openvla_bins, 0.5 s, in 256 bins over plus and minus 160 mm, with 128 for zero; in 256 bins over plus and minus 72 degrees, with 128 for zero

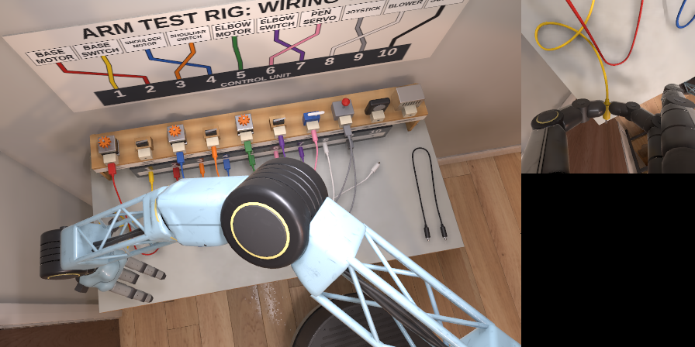R -352 238 1056, 5 32 95, 92 36 -17, 4, tips 0 -16 157, 30 102 174, 0 11 159, -30 98 175. Base. Camera 1157, 0 -30 -96

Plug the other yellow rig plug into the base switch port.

134 114 105 128 147 189 0 128 128 128 128 128 128 128 128 128 128 126 128 128 128 128
